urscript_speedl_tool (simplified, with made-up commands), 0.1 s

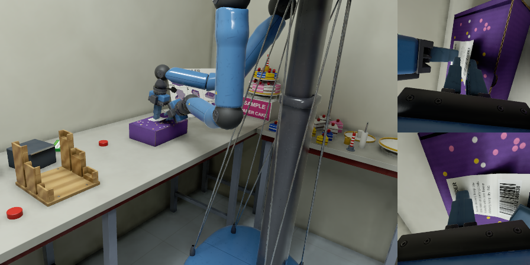R -179 471 1519, -12 99 8, 82 14 -55, 0. L -116 449 1465, -48 50 72, 44 85 -30, 14. Camera 559, 2 34 94, 100 -6 0

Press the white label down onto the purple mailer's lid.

right: speedl(in_tool([0.000, 0.000, 0.000, 0.00, 0.00, 0.00]), a=5)
right: rq_move(255)
left: speedl(in_tool([0.030, 0.021, -0.100, 0.00, 0.00, 0.00]), a=5)
left: rq_move(216)
